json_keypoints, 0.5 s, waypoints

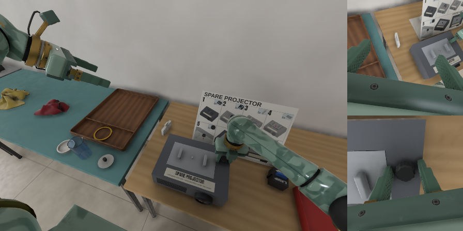R 480 -74 114, 0 0 -100, 23 -97 0, 42. L 418 376 458, 63 -41 -65, -54 -84 1, 110. Base. Camera 126 28 670, 67 24 -70, 34 -94 0
{"right": {"points": [479.7, -74.2, 234.2, 472.9, -43.4, 114.4, 487.1, -103.8, 114.1]}, "left": {"points": [342.0, 425.9, 536.6, 383.0, 321.6, 458.6, 453.2, 431.0, 457.7]}, "base": [0.0, 0.0, 0.000]}

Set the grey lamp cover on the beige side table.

{"right": {"points": [464.2, -61.4, 268.7, 468.8, -29.1, 149.2, 481.1, -89.9, 149.3]}, "left": {"points": [341.3, 425.5, 536.7, 382.3, 321.2, 458.8, 452.6, 430.6, 457.9]}, "base": [-0.1, 0.1, -0.001]}
